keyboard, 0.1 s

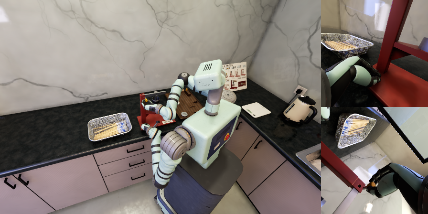R -66 635 816, -32 1 95, -95 0 -32, 9, tips 13 27 104, 17 49 105, 4 49 105. L -66 889 836, 14 56 81, 98 1 -17, 0, tips 12 -36 103, 19 -42 106, 4 -41 104. Base. Camera 918, 3 64 77, 100 -5 0

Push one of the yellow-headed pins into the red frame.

R> a2 f1 w2 x9 L> f1
